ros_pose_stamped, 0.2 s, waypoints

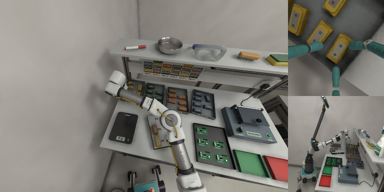R 820 65 52, 28 -3 -96, -90 34 -27, 55, tips 0 -34 200, 29 17 199, -29 17 200. Base. Camera 316 -14 736, 56 -9 -82, -16 -99 0
pose: {position: {x: 0.8203, y: 0.0654, z: 0.0521}, orientation: {x: -0.568, y: 0.811, z: -0.093, w: 0.108}}
gripper: {position: 0.0547}
thumb: {thumb_x: 0.0000, thumb_y: -0.0343, thumb_z: 0.1995}
index: {index_x: 0.0291, index_y: 0.0168, index_z: 0.1993}
middle: {middle_x: -0.0290, middle_y: 0.0166, middle_z: 0.1997}
base: {forward: 0.0000, left: 0.0000, turn_left: 0.000}

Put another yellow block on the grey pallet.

pose: {position: {x: 0.8164, y: 0.0666, z: 0.0382}, orientation: {x: -0.565, y: 0.812, z: -0.094, w: 0.110}}
gripper: {position: 0.0552}
thumb: {thumb_x: 0.0000, thumb_y: -0.0342, thumb_z: 0.1995}
index: {index_x: 0.0290, index_y: 0.0173, index_z: 0.2000}
middle: {middle_x: -0.0289, middle_y: 0.0168, middle_z: 0.1997}
base: {forward: 0.0000, left: -0.0002, turn_left: 0.000}
